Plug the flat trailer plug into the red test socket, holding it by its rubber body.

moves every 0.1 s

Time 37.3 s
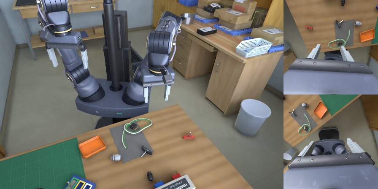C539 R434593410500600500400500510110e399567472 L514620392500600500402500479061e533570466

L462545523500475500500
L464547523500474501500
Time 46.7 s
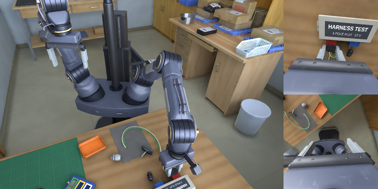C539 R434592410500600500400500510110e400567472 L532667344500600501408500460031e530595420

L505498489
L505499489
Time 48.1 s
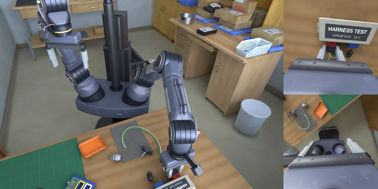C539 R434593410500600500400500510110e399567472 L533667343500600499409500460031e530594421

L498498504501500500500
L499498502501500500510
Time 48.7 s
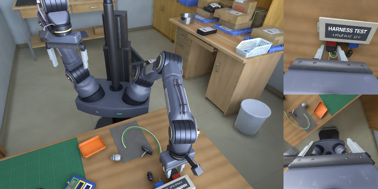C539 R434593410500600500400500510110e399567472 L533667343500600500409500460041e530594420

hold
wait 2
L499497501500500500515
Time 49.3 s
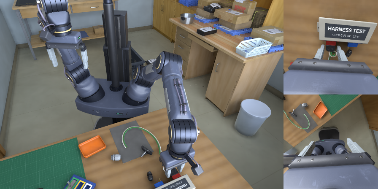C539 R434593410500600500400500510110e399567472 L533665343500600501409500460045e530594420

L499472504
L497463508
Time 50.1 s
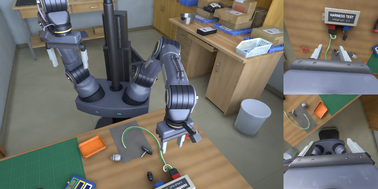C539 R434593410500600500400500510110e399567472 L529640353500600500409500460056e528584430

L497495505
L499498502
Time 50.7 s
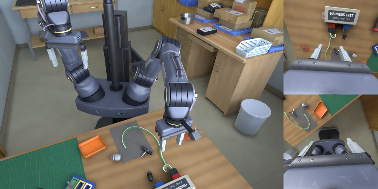C539 R434593410500600500400500510110e399567472 L528640353500600500409500460056e528583432

hold
hold
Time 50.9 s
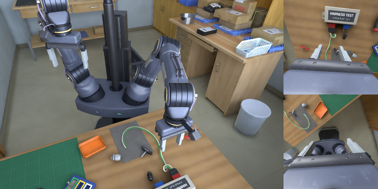C539 R434593410500600500400500510110e399567472 L528640353500600500409500460056e528583432

done
